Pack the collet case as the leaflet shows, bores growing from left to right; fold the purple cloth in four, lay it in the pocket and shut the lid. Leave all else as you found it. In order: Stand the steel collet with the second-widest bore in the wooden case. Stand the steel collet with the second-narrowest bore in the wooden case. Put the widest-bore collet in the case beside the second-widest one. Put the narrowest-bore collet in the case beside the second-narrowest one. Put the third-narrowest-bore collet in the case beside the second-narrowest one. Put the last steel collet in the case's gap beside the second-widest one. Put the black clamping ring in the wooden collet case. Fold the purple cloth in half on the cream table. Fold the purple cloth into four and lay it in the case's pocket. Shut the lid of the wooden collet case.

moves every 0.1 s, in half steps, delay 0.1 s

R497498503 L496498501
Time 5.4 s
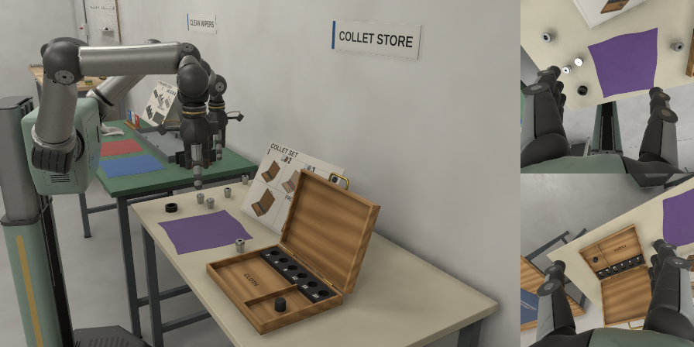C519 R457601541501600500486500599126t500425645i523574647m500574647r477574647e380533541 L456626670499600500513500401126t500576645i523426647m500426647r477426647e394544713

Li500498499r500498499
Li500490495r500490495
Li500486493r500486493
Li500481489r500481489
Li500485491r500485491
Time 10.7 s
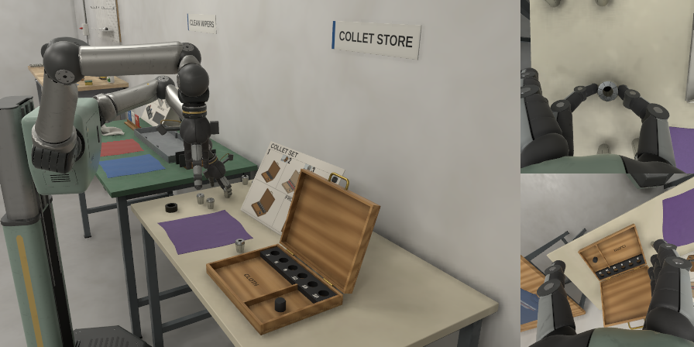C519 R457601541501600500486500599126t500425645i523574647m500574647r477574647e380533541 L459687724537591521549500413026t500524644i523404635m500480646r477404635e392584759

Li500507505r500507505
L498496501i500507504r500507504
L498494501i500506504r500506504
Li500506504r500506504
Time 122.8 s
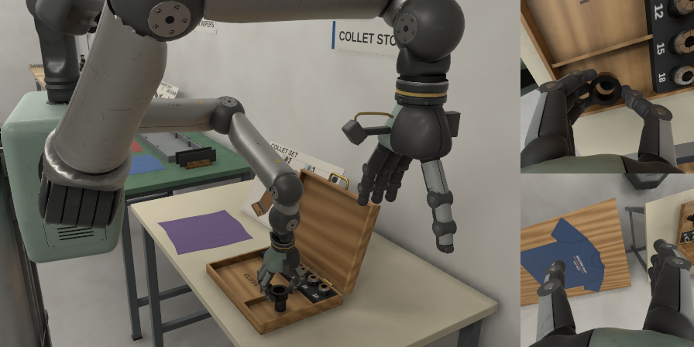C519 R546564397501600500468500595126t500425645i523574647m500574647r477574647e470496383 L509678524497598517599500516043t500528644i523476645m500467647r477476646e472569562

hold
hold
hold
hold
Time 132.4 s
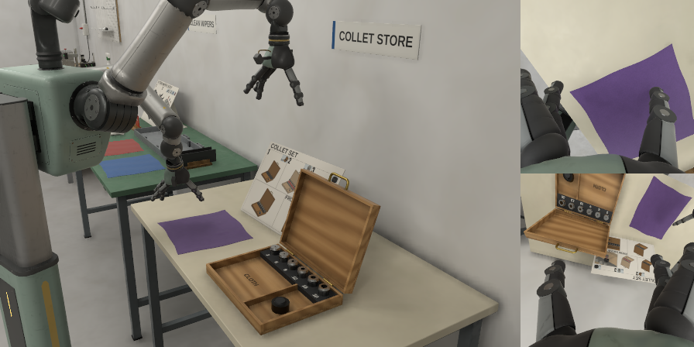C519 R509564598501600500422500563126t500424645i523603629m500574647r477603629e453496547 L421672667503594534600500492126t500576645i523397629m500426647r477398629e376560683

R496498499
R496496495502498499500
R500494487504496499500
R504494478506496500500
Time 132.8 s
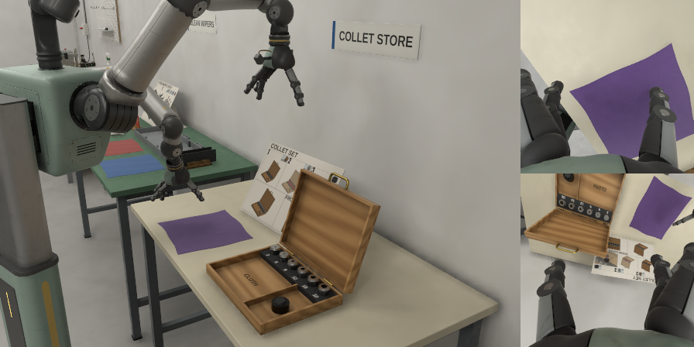C519 R509564598501600501422500563126t500424645i523603629m500574647r477603629e453496546 L421672667503594534600500492126t500576645i523397629m500426647r477398629e376560683

R507496469511494501500
R509496462513490500500
R508498458515488500500
R508502458516486499500
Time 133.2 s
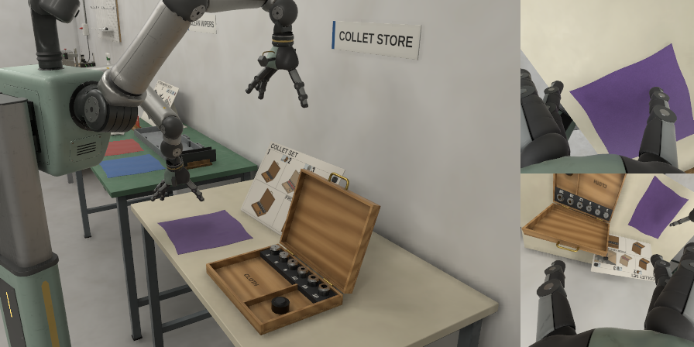C519 R512563592500600508419495558126t500424645i523603629m500574647r477603629e453498538 L421672667503594534600500492126t500576645i523397629m500426647r477398629e376560683

R508506458520482498500
R506510458522480497500
R503518461524476497500
R501524468526474496500
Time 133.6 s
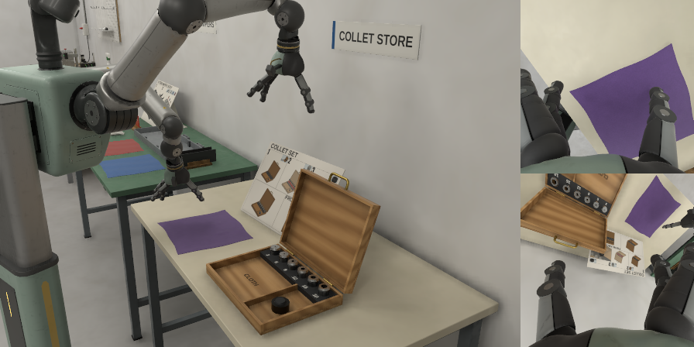C519 R514565583499597523412489546126t500424645i523603629m500574647r477603629e454504522 L421672667503594534600500492126t500576645i523397629m500426647r477398629e376560683

R500530479528472495500
R498534492529468493500
R492540507531466492500
R488546521532464490500
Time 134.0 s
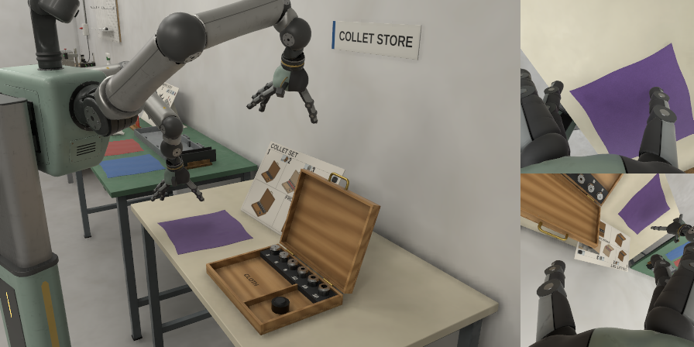C519 R515571578496590542404485522126t500424645i523603629m500574647r477603629e455518506 L421672667503594534600500492126t500576645i523397629m500426647r477398629e376560683

R482550535534460489500
R474552552534456489500e532596482
R467554569534454489500e539600496
R459552584534454487500e538594509
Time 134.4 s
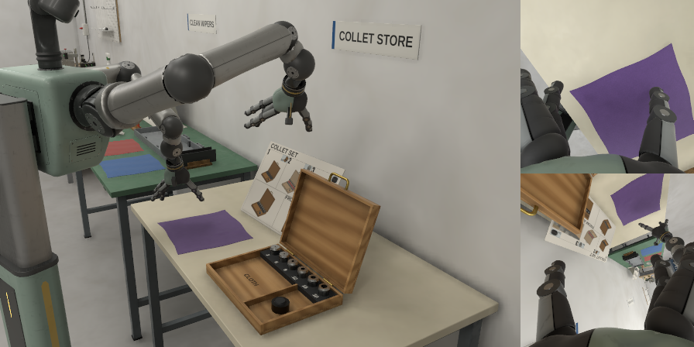C519 R512582586486578561401491489126t500424645i523603629m500574647r477603629e460539498 L421672667503594534600500492126t500576645i523397629m500426647r477398629e376560683

R447552598536452487500e541592523
R435550608536452489500e544590541
R424548612532452490500e546582555
R414548607529452491500e541570563
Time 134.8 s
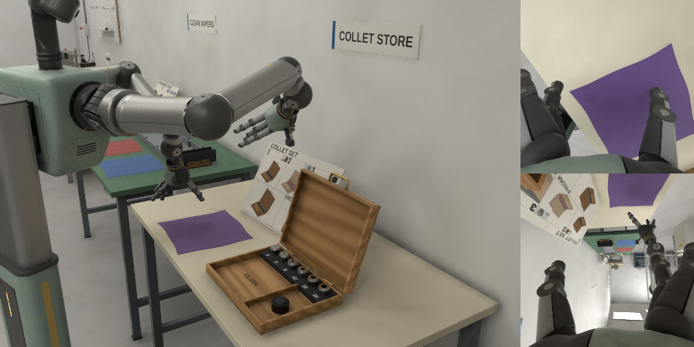C519 R502594607468562571412507454126t500424645i523603629m500574647r477603629e469559503 L421672667503594534600500492126t500576645i523397629m500426647r477398629e376560683

R412552593524456495500e537556564
R412550580520462498500e532544561
R417552562513468500500e526534557
R422554545509470501500e519528553
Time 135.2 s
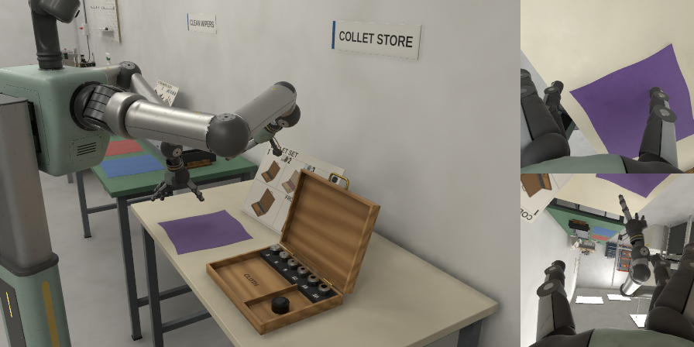C519 R483605629446551567432522430126t500424645i523603629m500574647r477603629e477571516 L421672667503594534600500492126t500576645i523397629m500426647r477398629e376560683

R429548535507474502500e517526549
R437544526505478503500e514522544
R443538520503482503500e509516537
R452530515503486503500e507512529
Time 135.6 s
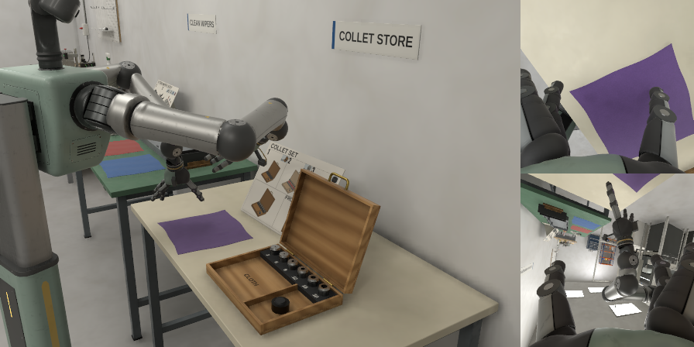C519 R468617637433547557448525418126t500424645i523603629m500574647r477603629e481576526 L421672667503594534600500492126t500576645i523397629m500426647r477398629e376560683

R461522510503488501500e506508525
R470518505500490500500e505508524
R480510504500494500500e503502516
R488502502e502500508
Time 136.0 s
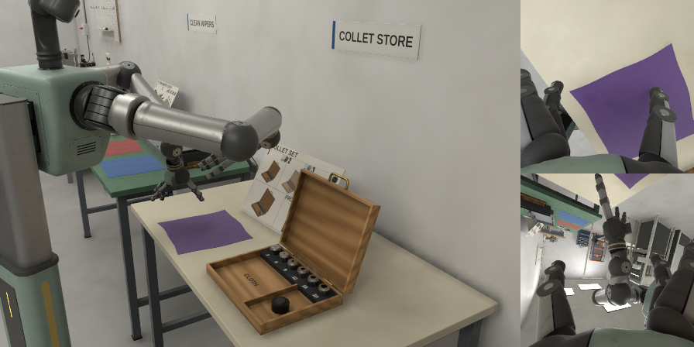C519 R459623640427545551456525414126t500424645i523603629m500574647r477603629e482578531 L421672667503594534600500492126t500576645i523397629m500426647r477398629e376560683

Re501500504
R497500499
hold
hold
hold
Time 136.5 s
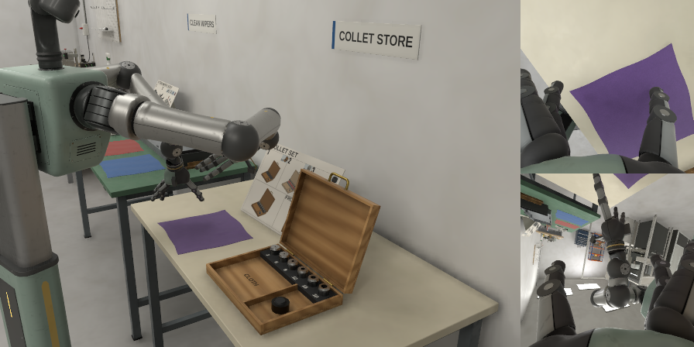C519 R459623640426545550456525414126t500424645i523603629m500574647r477603629e482578531 L421672667503594534600500492126t500576645i523397629m500426647r477398629e376560683

hold
R493496498
hold
R494496500
hold
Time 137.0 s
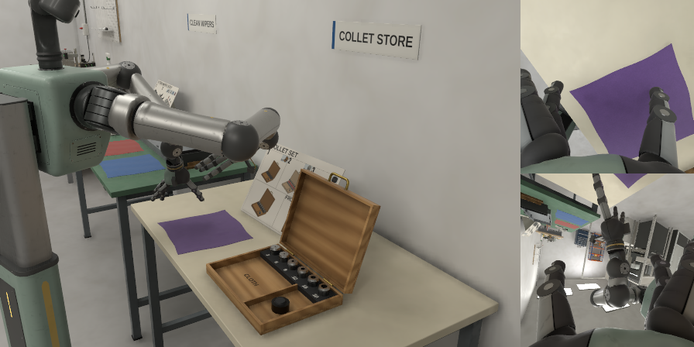C519 R458623640426545550456526414126t500424645i523603629m500574647r477603629e482578531 L421672667503594534600500492126t500576645i523397629m500426647r477398629e376560683

hold
R501508504498496492500t500501500m500499500 L496498493498506501500t500498500m500502500
R505522511497490484500t500505500m500495500 L495498485497514503500t500495500m500505500
R508536518496484474500t500508500m500492500 L495498476493522504500t500492500m500508500
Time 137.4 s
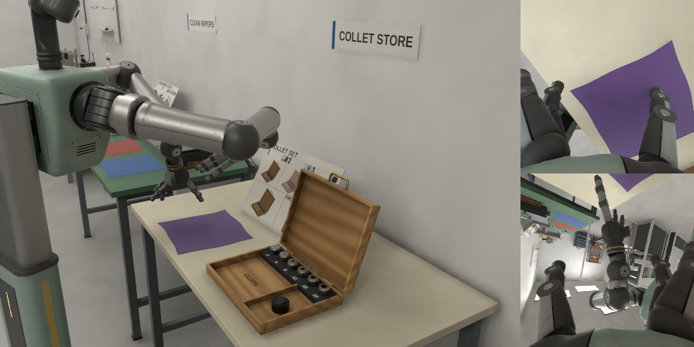C519 R459625641427548548459526412126t500425645i523603629m500573647r477603629e482578533 L421672666503594533599500489126t500575645i523397629m500427647r477398629e376560683

R512548524494480466500t500510500m500491500 L492498469491530505500t500490500m500509500
R515556529489478459500t500510500m500490500 L492498461490538507500t500490499m500510499
R515562529488476455500t500509500m500490500 L492498454488542508500t500492499m500510499
R515562527490474455500t500507499m500489499e505476589 L493498452488544508500t500493500m500510500
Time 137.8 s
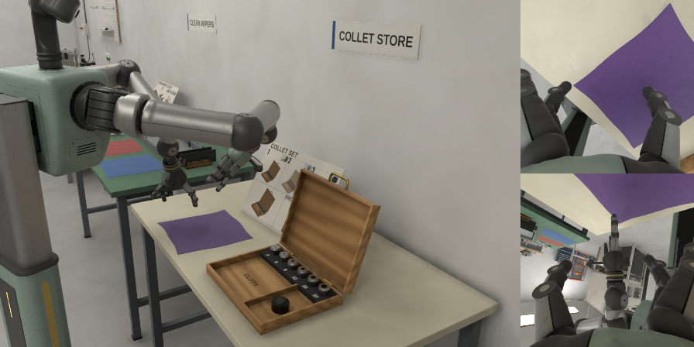C519 R462637646435568534481529406106t500437646i523603629m500561647r477603629e485577548 L420672659506597525593504465106t500563645i523397629m500440647r477398629e375559684

R515562527490474455500t500506499m500489499e500468586 L492498454488544508500t500494500m500510500
R517564528490474453500t500506500m500489500e494468588 L491498452488544508500t500493500m500511500
R517566528490474453500t500507500m500489500e491476591 L491498452488542508500t500493500m500512500
R515564529490474453500t500508500m500489500 L492498454486542509500t500492499m500512500
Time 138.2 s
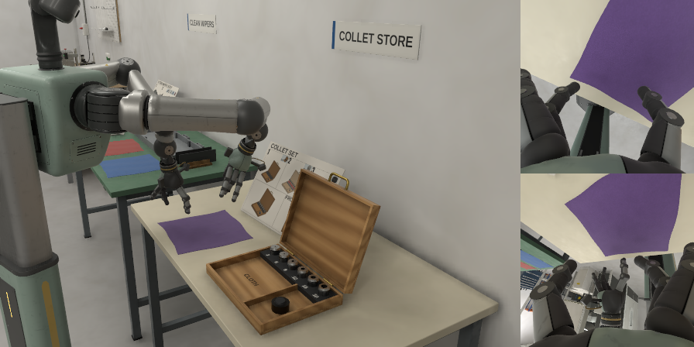C519 R467652652457589516510523403085t500444645i523603629m500547646r477603629e485571566 L418672648506599514576505435086t500556645i523397629m500452646r477398629e375557683

R515564529490474453500t500509500m500489500 L495500456486542509500t500492499m500512500
R513566527490474455500t500509499m500495500 L493504458488544508500t500491500m500505500
R512564524491476457500t500509499m500495500 L493508464490540507500t500491500m500505500
R507558517494482466500t500509500m500496500 L495518470492528507500t500491500
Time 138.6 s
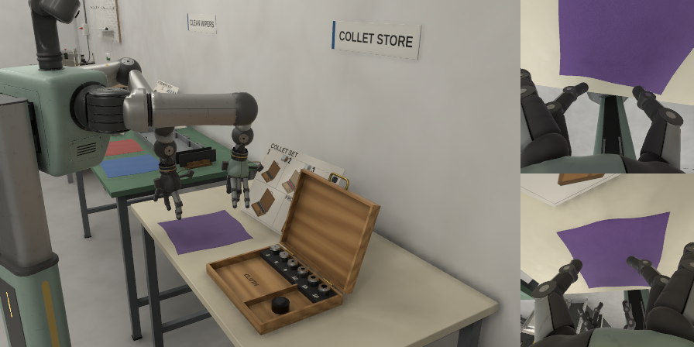C519 R471667658487599503534507406066t500453645i523603629m500537646r477603629e481570584 L417673639502600503551502414066t500547645i523397629m500464647r477398629e376557682

R504552511496488480500t500509500 L495528478495516504500t500491500m500503500
R501552504t500505500 L496536487t500500499m500501500e505536496
R499548503501500497500t500505500 L498538494t500496500i500502501m500508499r500501501e501550502
R496538501t500501500m500497500 L496532499t500499500i500501500m500501500r500499500e497550505
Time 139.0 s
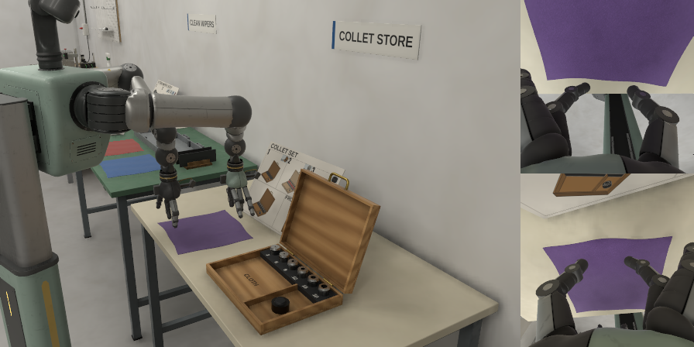C519 R473679660499600499542500409054t500461645i523603629m500533647r477603629e476574594 L417679634500600500542500409057t500541645i523398629m500466647r477398629e378562680

R496526499t500507499i500497503m500488498r500497503 L496522501t500495500i500499499e497536503
R495514497t500502500i500500501m500501500r500500501e495518504 L496512501t500498500i500498499m500499500e497520503
Rt500502500m500503500 Lt500494499i500501501m500509498r500502502
Ri500501499m500506501r500501499 Lt500499500i500500501m500499500r500499499
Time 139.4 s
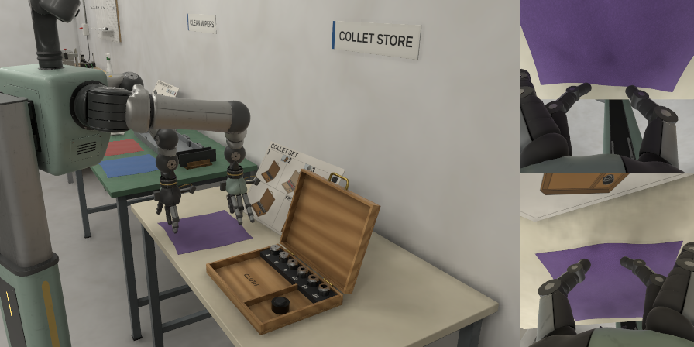C519 R473684660500600500542500409046t500465645i523602630m500529646r477602630e475578595 L417684635500600500542500409051t500537645i523397628m500469646r477398630e377569681

Lt500498501r500499499
R497500499 L497500499
R502512499500498500500 L499512496t500499500
R504522499500496500500 L500524492500498500500r500498498
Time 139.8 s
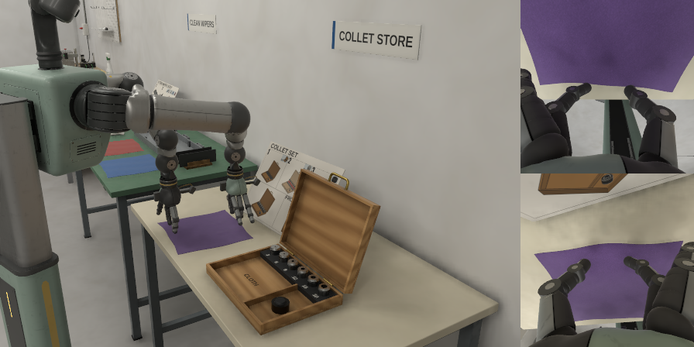C519 R473685660500600500542500409050t500465645i523601630m500533647r477601630e475579594 L417684634500600500542500409050t500535645i523398629m500468646r477399631e377570681

R501526497 L500528494
R499524498 L499524498
R496522499 L496520499
R496514501 L496514499
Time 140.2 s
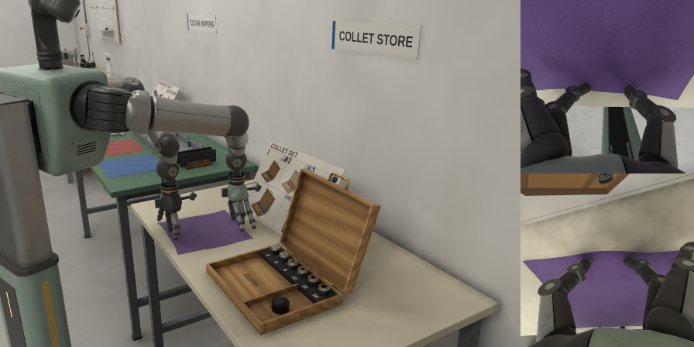C519 R474691660499600500543500410050t500465645i523601630m500533647r477601630e474582595 L418690633500600500543500410049t500535645i523398629m500468646r477399631e378574679

R496510499 L497510499
R497508499 L498508501
R497506499m500499501
R497504499t500499501 L496504501m500500501
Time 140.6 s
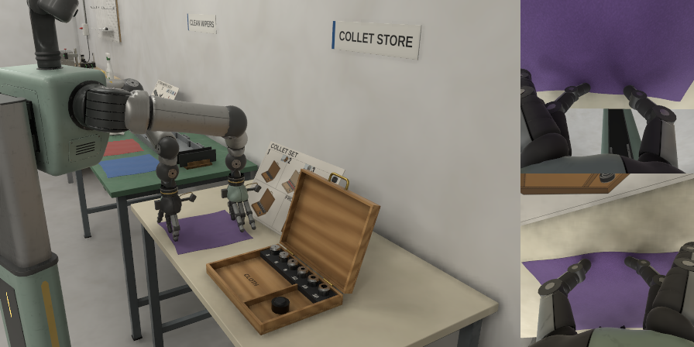C519 R474691660500600500543500410050t500466644i523601630m500534646r477601630e473583596 L417691633500600500543500410050t500534644i523398629m500467646r477399631e379575678

Lt500501501
Rt500501501 Lt500499501m500501501r500498498
R497502499t500504500m500495500 Lt500496501m500504501
Rt500505500 Lt500495500
Rt500505500m500495500 L496504501t500495500m500505500
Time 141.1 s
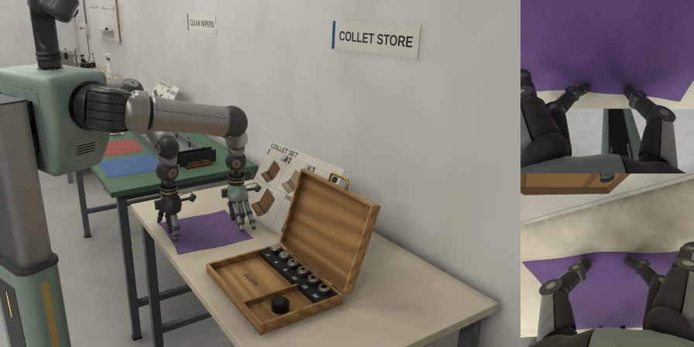C519 R474691660500600500543500410049t500467645i523601630m500533646r477601630e474583596 L417691633500600500543500410049t500534645i523398629m500468646r477399631e378575678

Rt500505500m500496500 L496502501t500495500m500505500
Rt500505500m500496500 Lt500495500m500505500
Rt500505500m500496500 Lt500495500m500505500
Rt500505500m500496501 L498504501t500495500m500504500
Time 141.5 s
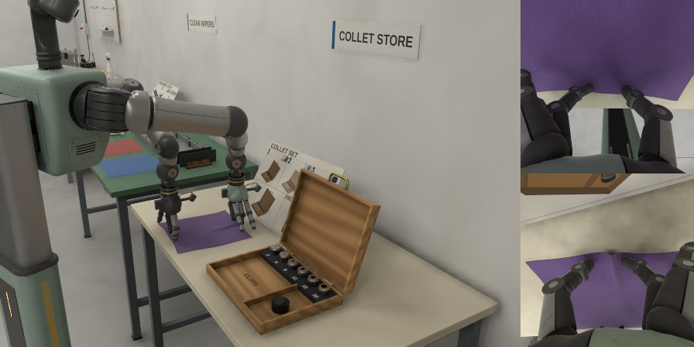C519 R474691660499600500543500410039t500471645i523601630m500528646r477601630e474583596 L417691633500600500543500410039t500529645i523398629m500473646r477399631e378575679

Rt500505500m500496501 Lt500495500m500504500
Rt500505500m500496500 L496504501t500495500m500504500
R497504499t500505500m500495500 Lt500495500m500504500
Rt500505500m500495500 Lt500495500m500504500
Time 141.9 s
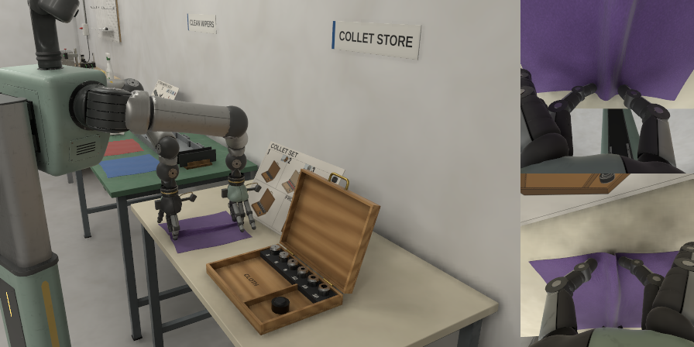C519 R474691660499600500543500410030t500476645i523601630m500524646r477601630e474583596 L418691633500600499543499410030t500525645i523398629m500477646r477399631e378575679

Rt500505500m500496500 Lt500495500m500504500
Rt500505500m500496500 Lt500495500m500504500
Rt500504500m500496500 Lt500496500m500504500
Rt500504500m500496500 Lt500496500
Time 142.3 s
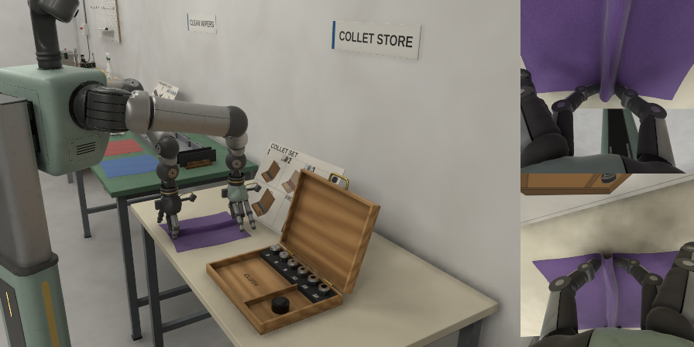C519 R474691660499600500543501410019t500482645i523601630m500519646r477601630e474583596 L418691633501600499543499410020t500520645i523398629m500482646r477399631e378575679

Rt500504500m500496500 Lt500496501m500504501r500498498
Rt500504501m500496501 Lt500496501
Rt500504501 Lt500496500m500504500
Rt500504501m500496501 Lt500495500m500505500
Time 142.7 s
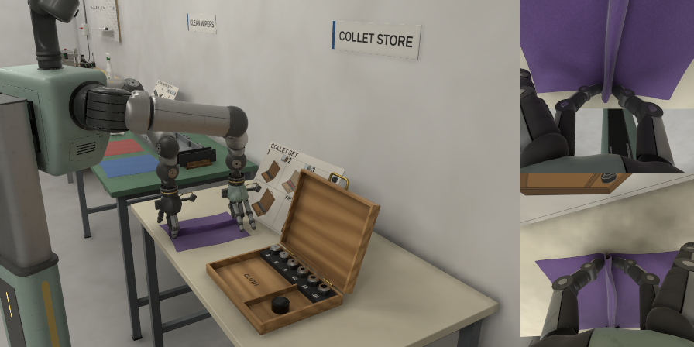C519 R474691660499600500543501410010t500486644i523601630m500514646r477601630e474583596 L418691633500600499543499410012t500515645i523398629m500486647r477400631e378575679

Rt500505500m500495500 L496502501t500495500m500505500
Rt500505500m500495500 Lm500504500
Rt500505500m500495500 L496504501t500496500m500505500
Rt500500499m500497500 Lt500496500m500505500
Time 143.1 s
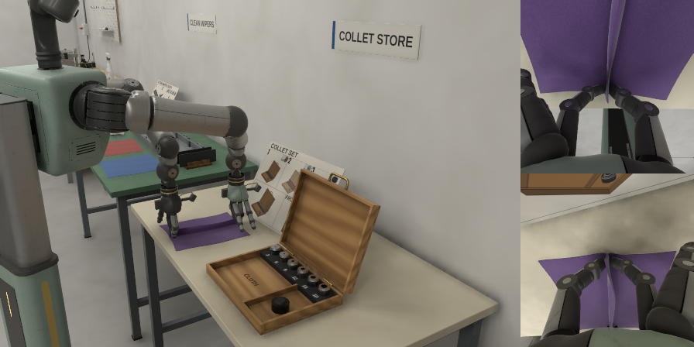C519 R474691660499600500543501410002t500491645i523601630m500510647r477601630e474583596 L418691633500600500543500410002t500510645i523398629m500491647r477400632e378575679

R499504496t500505498i500501499m500492497r500501499 Lt500501500m500502500
Rt500510495i500498502m500485493r500498502 Lt500495498i500501501m500508497r500498498
Rt500514494i500494505m500481491r500494505 Lt500491496i500505504m500514493r500501501
R497502497i500492506m500481491r500492506 Lt500487495i500506505m500519491r500504504
Ri500492506r500492506 L496502501i500506505r500506505
Ri500493505r500493505 Li500506505r500507505
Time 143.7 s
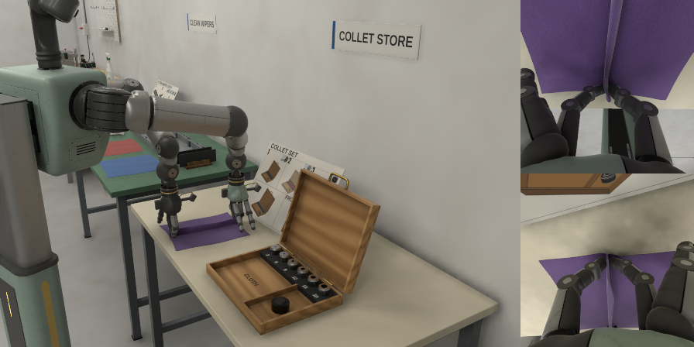C519 R474691660499600500543501410001t500491645i523596635m500509647r477596635e474583596 L418691633500600500543500410000t500510645i523401632m500492647r477402633e378575679

Ri500493504r500493504 Li500507505r500506505
Ri500494504r500494504 Li500507505r500505503
Ri500495503r500495503 Li500507504r500504502
R497500497i500495503r500495503 L496500501i500507504r500501501
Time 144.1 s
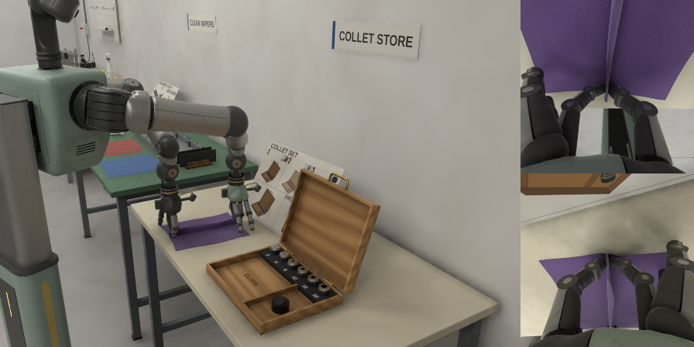C519 R474691660499600500543501410001t500491645i523587641m500509647r477587641e474583596 L418691633500600500543500410000t500509645i523409638m500492647r477410639e378575679

R497486497i500497501r500497501 L496486499i500507504e495506506
R497466499i500498501r500498501 L496466499i500507504e488502516
R498442501i500498501r500498501 L498444501t500488494i500506503e492480515
R495426497i500497501r500497501 L498426501e494460514
